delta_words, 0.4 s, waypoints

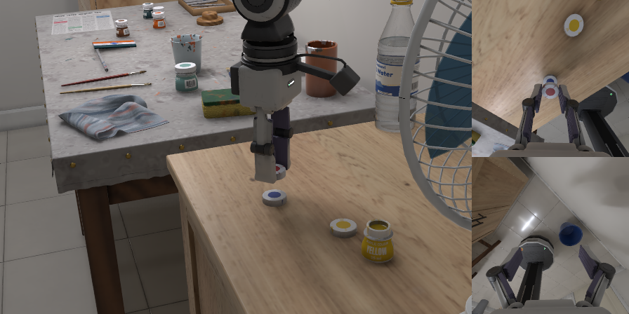R -222 178 50, 0 100 0, -47 0 -88, 96. L 29 364 761, 0 100 0, -48 0 -88, 30. Camera 418, -2 42 91, 100 5 0

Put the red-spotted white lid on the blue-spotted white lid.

R right 1 tipaway 0 L down 26 tipaway 0 close 6
